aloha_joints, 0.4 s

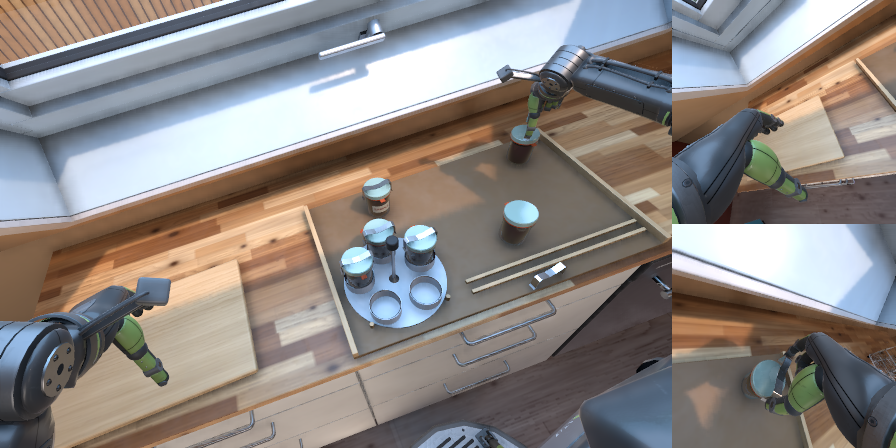R joints 114 62 -120 66 71 -68 63, 564 -580 137, 0 0 -100, 58 -81 0, 47, tips 15 5 125, 15 89 126, 7 45 63, -10 42 56, -22 42 51. L joints 106 66 -66 104 83 -97 35, 463 336 306, 0 0 -100, -100 0 0, 96, tips 15 12 123, 21 -106 124, 4 -106 125, -13 -107 122, -28 -104 102. Torso joints 434. Base. Camera 149 156 720, 60 -23 -77, -53 -84 -16
[1.852, 1.159, -1.152, 1.808, 1.451, -1.685, 0.613, 1.00, 0.015, 0.012, 0.123, 0.021, -0.106, 0.124, 0.004, -0.106, 0.125, -0.013, -0.107, 0.122, -0.028, -0.104, 0.102, 1.998, 1.076, -2.087, 1.153, 1.237, -1.184, 1.096, 0.49, 0.015, 0.005, 0.125, 0.015, 0.089, 0.126, 0.007, 0.045, 0.063, -0.010, 0.042, 0.056, -0.022, 0.042, 0.051, 0.434, 0.000, 0.000, 0.000]

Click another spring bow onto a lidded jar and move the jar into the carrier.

[1.852, 1.159, -1.152, 1.809, 1.451, -1.685, 0.613, 1.00, 0.015, 0.012, 0.123, 0.021, -0.106, 0.124, 0.004, -0.106, 0.125, -0.013, -0.107, 0.122, -0.028, -0.104, 0.102, 1.932, 1.059, -2.087, 1.132, 1.229, -1.153, 1.123, 0.34, 0.016, 0.037, 0.121, 0.017, 0.057, 0.122, 0.007, 0.044, 0.063, -0.011, 0.042, 0.057, -0.021, 0.041, 0.052, 0.434, 0.000, 0.000, 0.000]
